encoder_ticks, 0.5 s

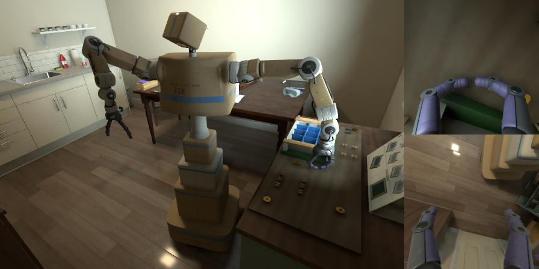R joints -38 136 19 129 -46 9 67, 295 -367 148, 0 0 -100, 0 100 0, 126, tips 0 -74 146, 0 74 147. L joints -42 106 -22 80 -26 21 -159, 191 669 10, 0 0 -100, 26 -97 0, 9, tips 0 14 129, 0 -12 130. Torso joints 521. Base. Camera 1143 406 713, -82 -28 -49, -29 96 -6
1610,3596,2262,3521,1523,2151,2809,126,0,-74,146,0,74,147,1571,3256,1802,2956,1756,2287,244,9,0,14,129,0,-12,130,521,0,0,2048

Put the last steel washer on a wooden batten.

1611,3595,2262,3521,1523,2151,2808,126,0,-74,146,0,74,147,1673,3287,1703,2993,1760,2297,257,0,0,11,128,0,-8,128,521,0,0,2048
